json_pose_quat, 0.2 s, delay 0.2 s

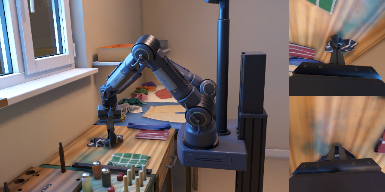R 572 -66 784, 0 0 -100, -97 -24 0, 12. L 514 82 883, 17 -33 -93, 95 32 6, 2. Base. Camera -9 1355 1353, 25 -94 -23, -97 -25 -4
{"right": {"position": [0.572, -0.066, 0.784], "rotation": [0.001, 0.787, -0.617, 0.000], "gripper": 0.012}, "left": {"position": [0.514, 0.082, 0.883], "rotation": [0.169, 0.577, 0.795, -0.084], "gripper": 0.002}, "base": [0.000, 0.000, 0.000]}

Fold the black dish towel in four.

{"right": {"position": [0.573, -0.066, 0.788], "rotation": [0.001, 0.784, -0.620, 0.000], "gripper": 0.026}, "left": {"gripper": 0.005}}
